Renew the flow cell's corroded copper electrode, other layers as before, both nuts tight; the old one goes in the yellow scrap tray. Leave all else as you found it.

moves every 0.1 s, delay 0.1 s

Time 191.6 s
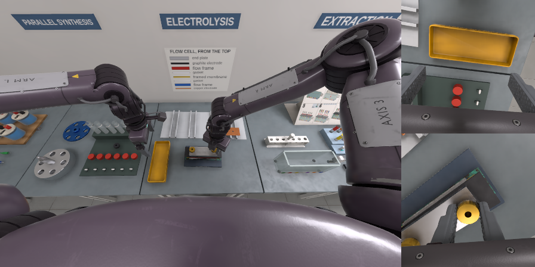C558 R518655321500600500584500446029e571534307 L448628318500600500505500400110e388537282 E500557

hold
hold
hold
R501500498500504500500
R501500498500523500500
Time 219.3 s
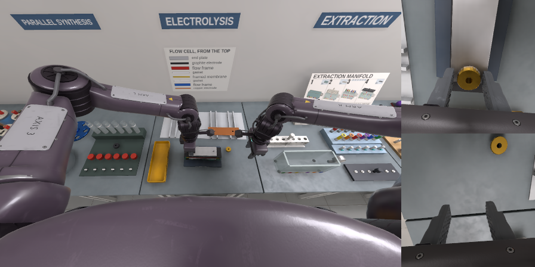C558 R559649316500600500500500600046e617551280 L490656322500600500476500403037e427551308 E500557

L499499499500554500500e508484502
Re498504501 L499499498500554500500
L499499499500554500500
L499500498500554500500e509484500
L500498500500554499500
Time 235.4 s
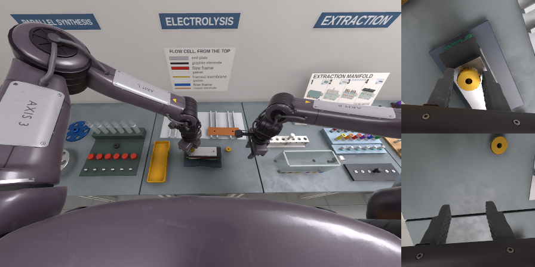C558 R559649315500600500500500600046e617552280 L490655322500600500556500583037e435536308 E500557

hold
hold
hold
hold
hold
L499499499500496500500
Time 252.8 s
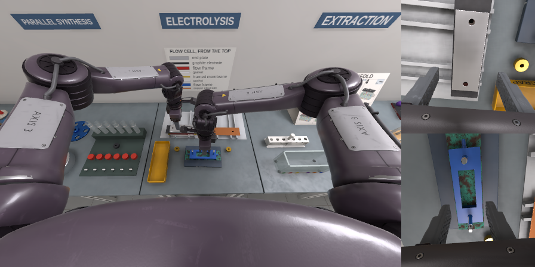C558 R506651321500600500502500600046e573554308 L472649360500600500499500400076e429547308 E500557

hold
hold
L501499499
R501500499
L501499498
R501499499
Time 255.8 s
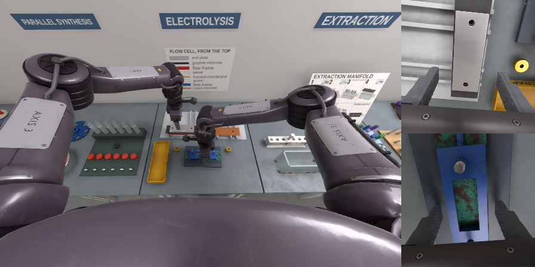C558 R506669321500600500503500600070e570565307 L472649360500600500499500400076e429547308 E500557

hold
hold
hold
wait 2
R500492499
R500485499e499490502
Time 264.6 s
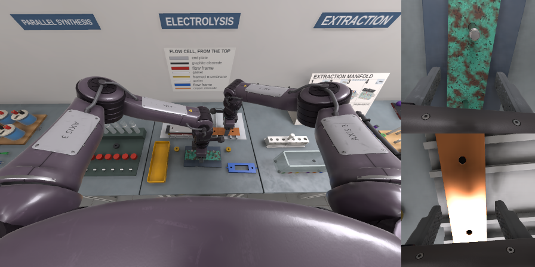C558 R538668361500600500502500600070e575562306 L502670321500600499497499400072e440561309 E500557

hold
hold
L500499499
L500499499500500500478
hold
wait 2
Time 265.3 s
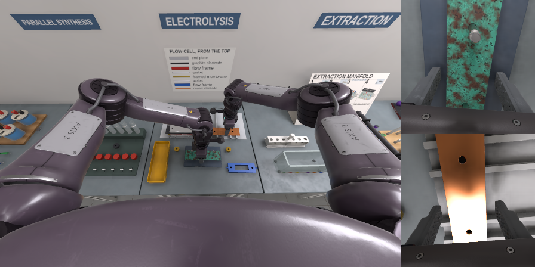C558 R538668361500600500502500600070e575562306 L502671321500600500497499400069e441562309 E500557

hold
hold
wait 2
L499493499
L499485499
L500477499
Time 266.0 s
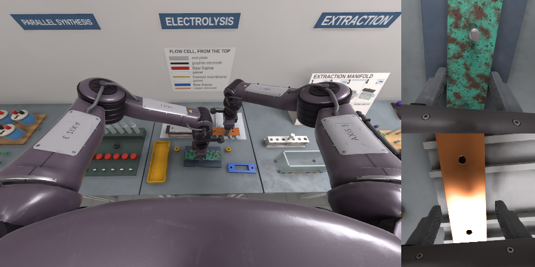C558 R538668361500600500502500600070e575562306 L502669321500600500497500400056e441561309 E500557

L500472499
L500470499
L498472499e494483500
L494476499500504499500e491482500
L488480497500509500500e487484499
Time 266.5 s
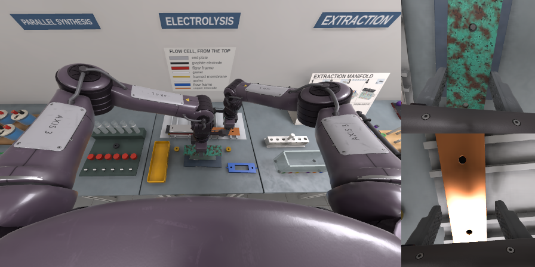C558 R538667361500600500502500600070e576562306 L502654321500600500496500400056e437553309 E500557

L476488497500518500500
L465496495500527500500
L456499494500533500500
R499499498 L451499494500537500500
L449499494500539500500e461482484
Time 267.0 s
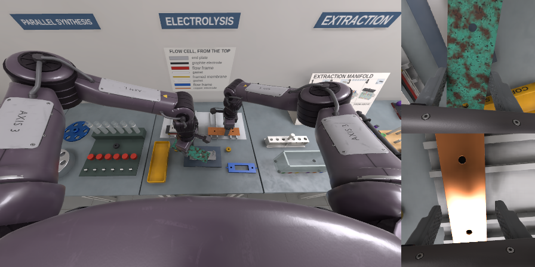C558 R538668361500600500502500600070e576562306 L484651319500600500451500413056e424545307 E500557

L449499493500540500500e464485482
L449499493500540500500e458497477
L450500494500539500500e455509473
L456504494500535500500e462514474
L464510495500530500500e472516478
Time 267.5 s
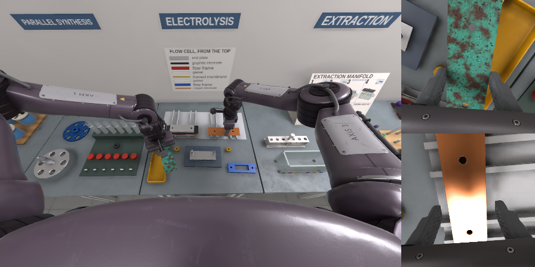C558 R538668361500600500502500600070e576562306 L457651317500600500405500470056e400542294 E500557

L475521496500521501500e484522487
Re495500502 L485529498500512501500e494523495
L494527499500506500500e500517501
L500519499e504510504
L501509499e504505504
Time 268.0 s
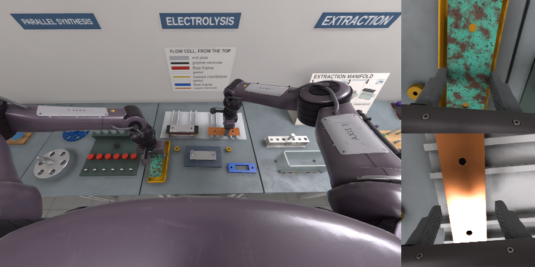C558 R538668361500600500502500600070e576562306 L447664315500600499400500498056e392552287 E500557

Le503500503
hold
hold
hold
L501498499
L502498499
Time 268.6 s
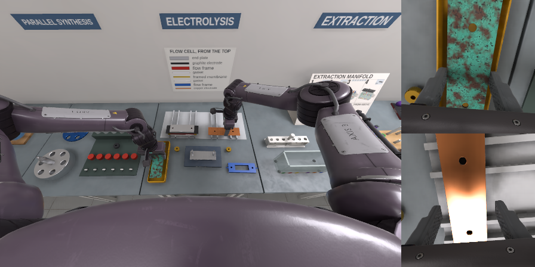C558 R538668361500600500502500600070e576562307 L447666316500600500400500498056e392553288 E500557

L503498499
hold
hold
hold
L501504498500501500500
L501510498500502500500
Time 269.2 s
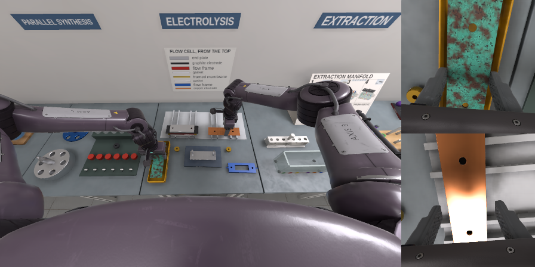C558 R538668361500600500502500600070e576562306 L447666316500600500400500498056e393553289 E500557

L500513498
L500514499
L501513499
L500510499
L501505499
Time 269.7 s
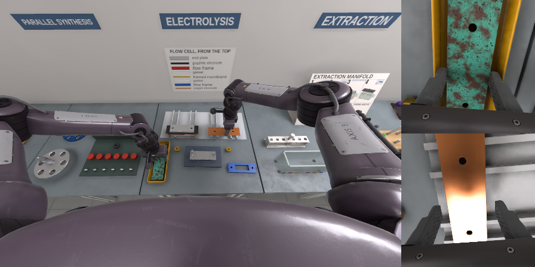C558 R538668361500600500502500600070e576562306 L447673315500600500400500499056e395557290 E500557

hold
hold
hold
L500499499500500500510
hold
hold
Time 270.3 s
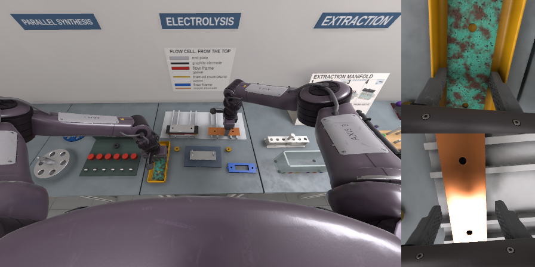C558 R538668361500600500502500600070e576562306 L447675315500600500400500499056e395558290 E500557

hold
L501499499500500500497
hold
hold
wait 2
L500499499
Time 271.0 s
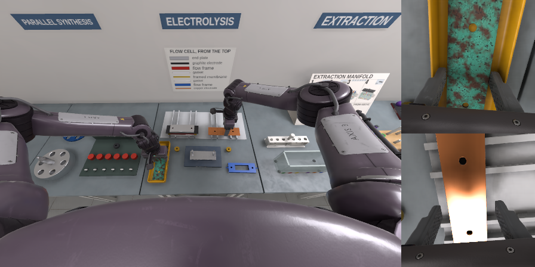C558 R538668361500600500502500600070e576562307 L447675315500600500400500499057e395558290 E500557

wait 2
R501499498500500500504
R501501498
R501502497500501500500
R500503497
R500504498
R501504498
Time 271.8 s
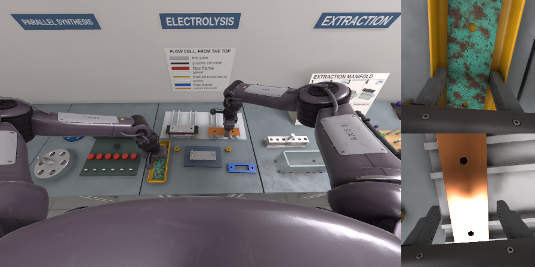C558 R538669360500600500503500600074e576562306 L447675315500600500400500499057e395558290 E500557

R501504498
R501503499
R501503499
R500504499
R500504498
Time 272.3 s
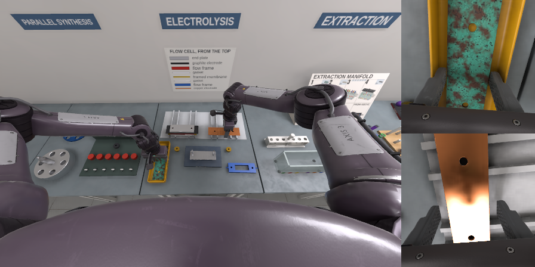C558 R539671360500600500503500600074e575564306 L447675315500600500400500499057e395558290 E500557

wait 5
R501499499
hold
hold
R501499498500500500473
hold
hold
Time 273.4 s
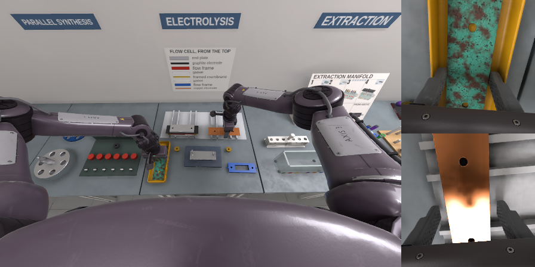C558 R539673360500600500503500600074e574565306 L447675315500600500400500499057e395558290 E500557

hold
hold
hold
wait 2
L501494499
L501488499
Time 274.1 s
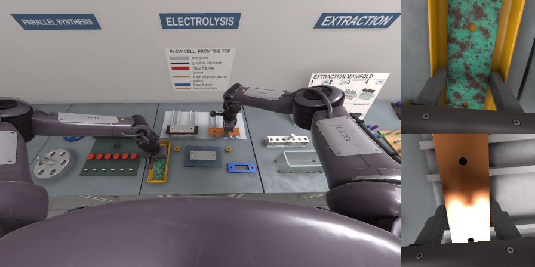C558 R539672360500600500503500600056e575565306 L447675315500600500400500499057e395558290 E500557

L500483499
L501478500500499500500
R501494499 L503468504500495500500
R501486498 L506463508500490501500
R499472498 L511472518500481501500
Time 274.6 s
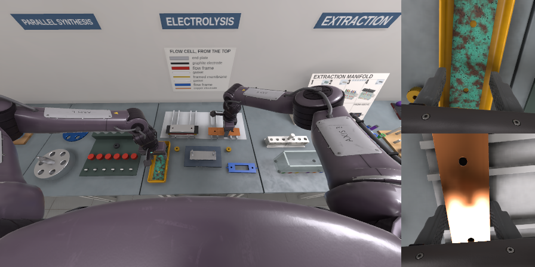C558 R539671360500600500503500600056e576563306 L448662317500600500400500494057e392551288 E500557

R498461495 L517485527500472500500e519497518
R491460487 L521494535500465500500e526502523
R484466478 L524498539500460500500e532508525
R476478468 L525500540500458500500
R469487461e498495502 L524499541501457500500
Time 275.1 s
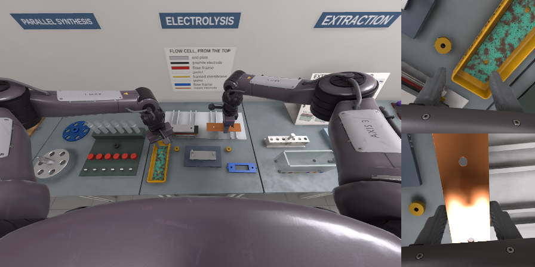C558 R534654355500600500503500600056e581554305 L457656333500600500418500443057e402552296 E500557

R467495458e493500503 L523500541501458500500
R467497458e491502503 L523499540500459500500
R467499458e487504504 L520499533500465500500
R468499459 L516500526501472500500
R473499465 L509504516501482500500
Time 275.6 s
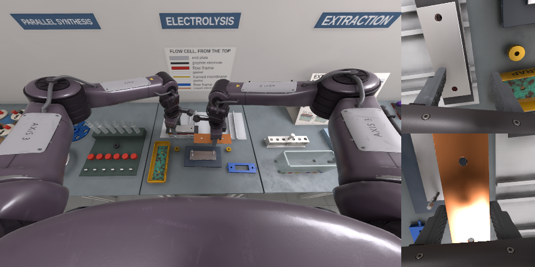C558 R516651333500600500503500600056e579554306 L470656355500600499480499402057e422558306 E500557

R478500472 L504509507501491500500
R486504483 L501506502
R495509492 L500502500
R499506496 L500500499
hold
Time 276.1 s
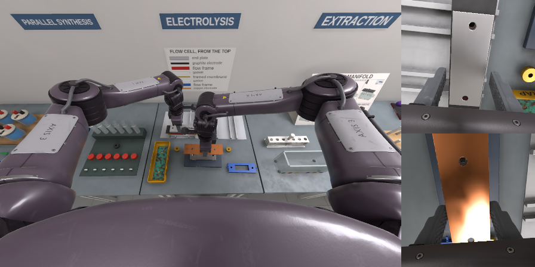C558 R507654321500600500503500600056e574558307 L473659360500600500499500400057e428561307 E500557

hold
hold
R500499499
hold
R500499500
R500499500 L499499498
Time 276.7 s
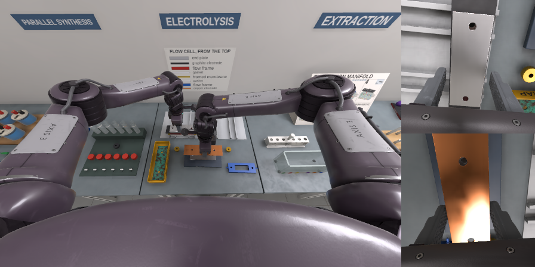C558 R506655321500600500503500600056e573558307 L473659360500600500498500400057e428561307 E500557

hold
hold
hold
R501500499
R501501499
R501502499
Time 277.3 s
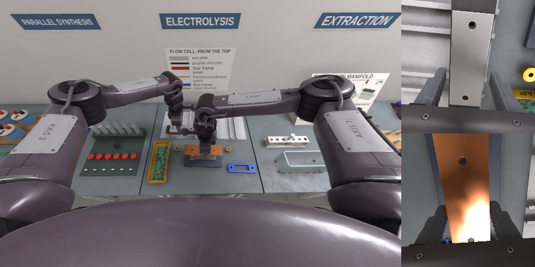C558 R506655321500600500503500600056e573558307 L472659360500600500498500400057e428561307 E500557

R500502499
R500503498
R500503498
R500503499
R501503499
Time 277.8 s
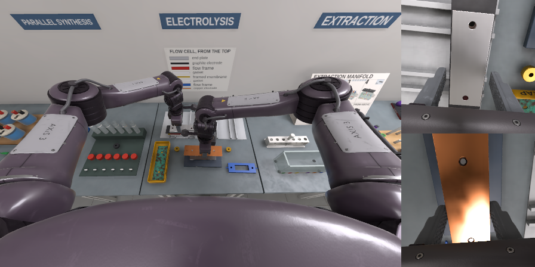C558 R506657321500600500503500600056e573560307 L472659360500600500498500400057e428561307 E500557

R501503499
R501502499
R500501498
R499500498
hold
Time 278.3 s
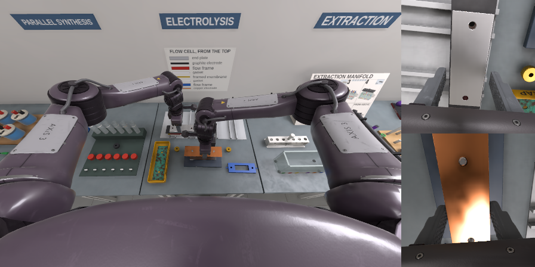C558 R506659321500600500503500600056e572561307 L472659360500600500498500400057e428561307 E500557

R501499500
hold
R501499498
hold
R500499499
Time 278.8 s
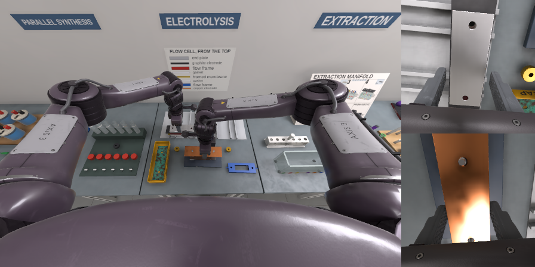C558 R506660321500600500503500600056e572561307 L472659360500600500498500400057e428561307 E500557

R499499500
R499499498
R500499498
R502499499
R502499500
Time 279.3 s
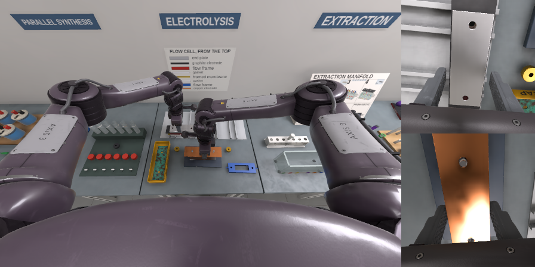C558 R506660321500600500503500600056e572561307 L472659360500600500498500400057e428561307 E500557

R500499499
R500500498
R500501498
R500501499
R500502499
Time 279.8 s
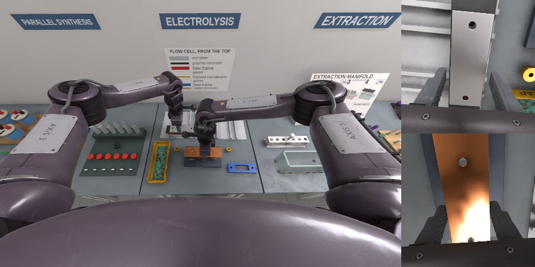C558 R506661321500600500503500600056e572562307 L472659360500600500498500400057e428561307 E500557

R500503499
R501503499
R501503499
R500504499
R500504499
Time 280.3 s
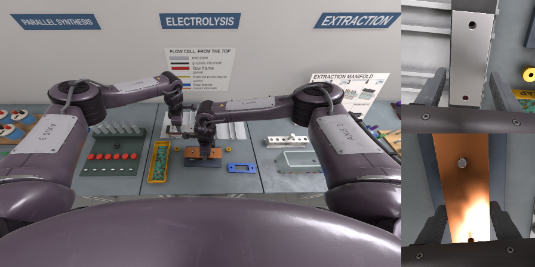C558 R506663321500600500503500600056e572563307 L472659360500600500498500400057e428561307 E500557

R500503499
R500503499
R500503498
R501503498
R501504499e496500501
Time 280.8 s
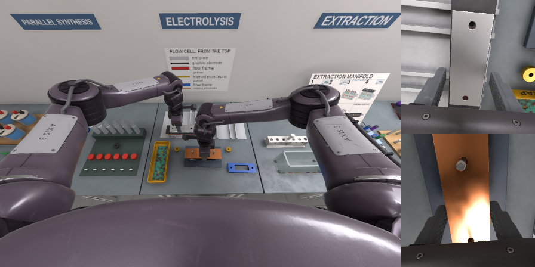C558 R506666321500600500503500600056e571564307 L472659360500600500498500400057e428561307 E500557

R501504499
R500503499
R500503499
R500503499
R501503499
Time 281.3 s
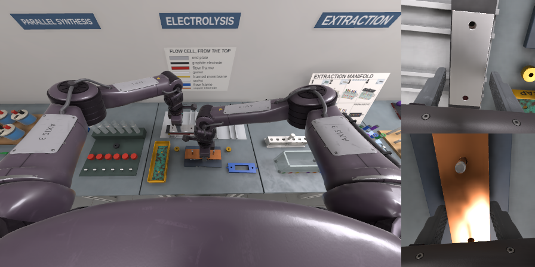C558 R506668321500600500503500600056e570565307 L472659360500600500498500400057e428561307 E500557

R501503499
R500503499
R500503499
R500502498
hold
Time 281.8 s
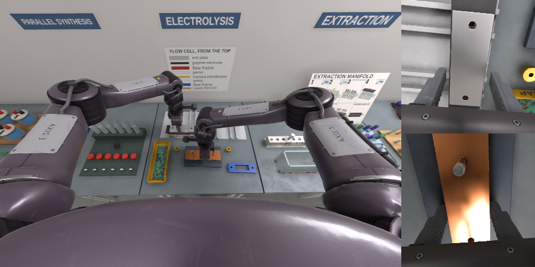C558 R506671321500600500503500600056e570566307 L472659360500600500498500400057e428561307 E500557

R500500498
hold
hold
R500498499
hold
hold
hold
R501499499500500500518
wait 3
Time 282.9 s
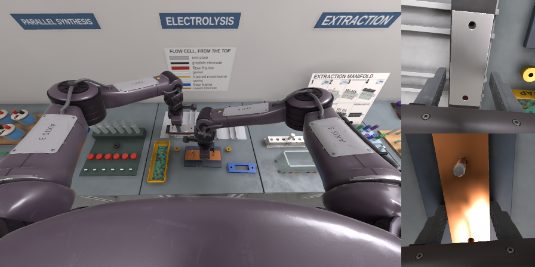C558 R506671321500600500503500600056e570567307 L472659360500600500498500400057e428561307 E500557

hold
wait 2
R500500499
R500498499
R500493498
R500486498
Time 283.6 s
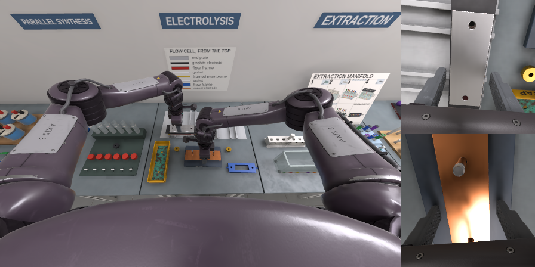C558 R506671321500600500503500600074e570566307 L472659360500600500498500400057e428561307 E500557

R501479499
R501472499
R500468499
R502467499
R508471497e509480500
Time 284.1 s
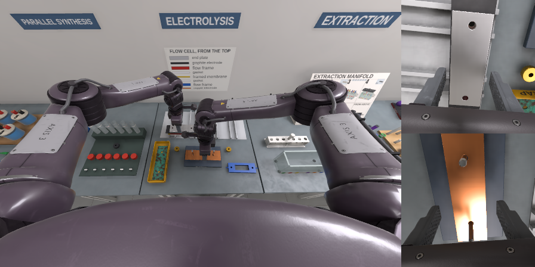C558 R506659321500600500503500600074e572560307 L472659360500600500498500400057e428561307 E500557

R517478493e515477498
R530488489e526481493
R541496486e537490488
R547499484e541495483
R549500483e545497478
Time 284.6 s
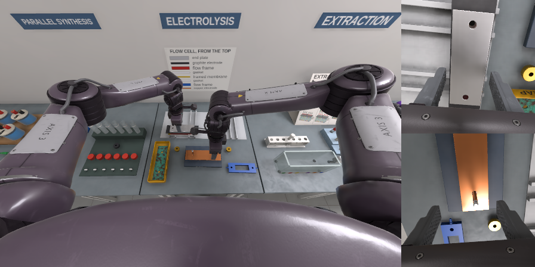C558 R521649316500600500503500600074e590550302 L472659360500600500498500400057e428561307 E500557

R549500483e542497475
R548501483
R547502483
R544508484
R535518488
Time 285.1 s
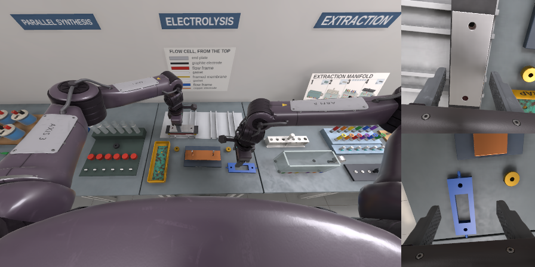C558 R548650307500600500503500600074e613550284 L472659360500600500498500400057e427561307 E500557

R523529491
R511536496
R504536498
R500527499
R499516499
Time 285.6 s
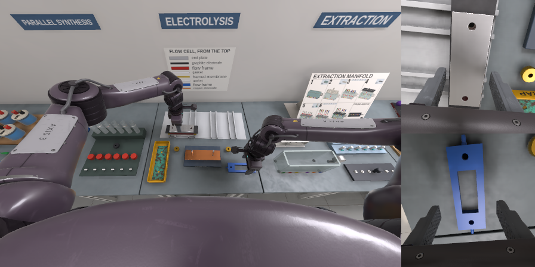C558 R557666304500600499503501600074e615557281 L472659360500600500498500400057e427561307 E500557

R499506499
hold
hold
hold
hold
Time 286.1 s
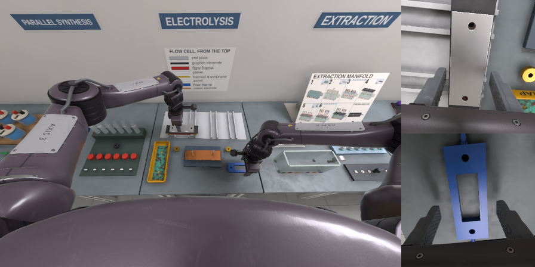C558 R557670304500600500503500600074e614559282 L472659360500600500498500400057e427561307 E500557

hold
R499498499
R498498499
hold
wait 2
R500500500500500500496
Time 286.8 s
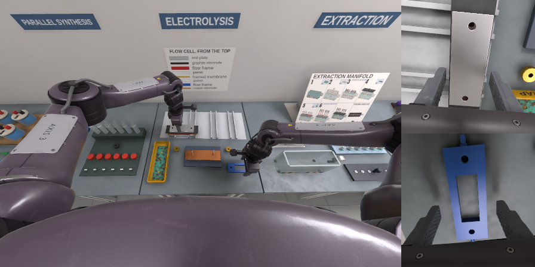C558 R557670304500600500503500600074e614559282 L472659360500600500498500400057e427561307 E500557

R500501500
R499502500
R499504500
R499504499
R499504498
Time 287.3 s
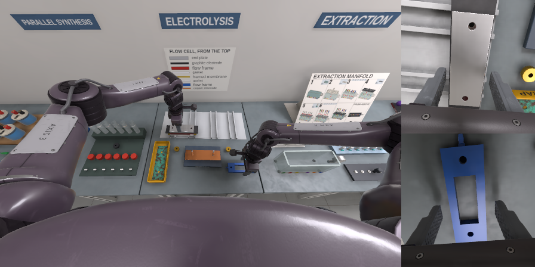C558 R557672305500600500503500600070e614559283 L472659360500600500498500400057e427561307 E500557

R499504499
R500504499
R500504499
R499505499
R499504499
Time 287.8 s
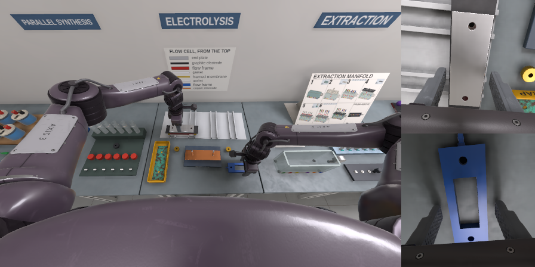C558 R557674305500600499503501600070e613561283 L472659360500600500498500400057e427561307 E500557

hold
hold
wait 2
R500499499501500500473
hold
hold
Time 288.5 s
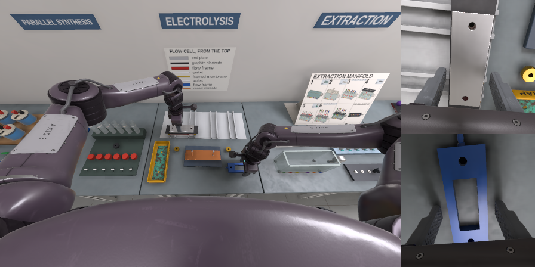C558 R557675305500600500503500600070e613561283 L472659360500600500498500400057e427561307 E500557

hold
hold
hold
hold
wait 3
R499494499
